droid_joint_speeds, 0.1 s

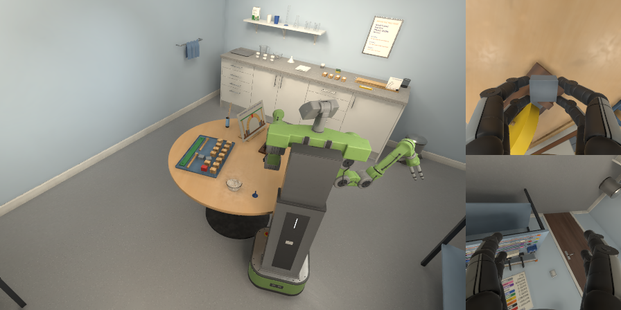R joints 70 8 62 82 129 136 68, 267 -712 343, 24 -66 -71, 94 -3 35, 126, tips 18 -74 147, 18 74 147, -18 74 147, -18 -74 147. L joints 2 13 66 40 75 -165 6, 576 213 158, 0 0 -100, -38 92 0, 41, tips 18 29 146, 18 -28 146, -18 -28 147, -18 29 147. Torso joints 624. Base. Camera -1209 229 1332, 78 14 -61, 22 -97 6

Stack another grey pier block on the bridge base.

[0.01, 0.02, 0.04, -0.04, -0.03, 0.05, -0.03, 0.00, 0.000, 0.000, 0.000, 0.000, 0.000, 0.000, 0.000, 0.000, 0.000, 0.000, 0.000, 0.000, 0.06, 0.59, -0.48, -0.36, -0.68, 0.74, -1.39, 0.80, 0.000, 0.000, 0.000, 0.000, 0.000, 0.000, 0.000, 0.000, 0.000, 0.000, 0.000, 0.000, -0.016, 0.000, 0.000, 0.00]
